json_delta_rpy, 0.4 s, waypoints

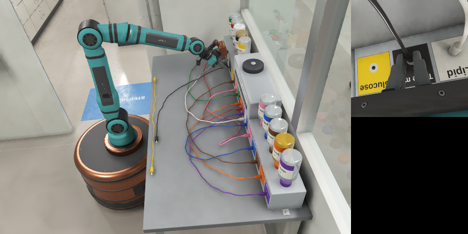R 736 173 58, 72 11 -69, -14 99 0, 13. Camera 733 -1285 1031, -16 72 -68, 99 12 -11

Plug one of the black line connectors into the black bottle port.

{"arm": {"position": {"x": 15.6, "y": 2.9, "z": 0.8}, "rotation": {"roll": 0.1, "pitch": -0.2, "yaw": 0.0}, "grip": 0.00}}
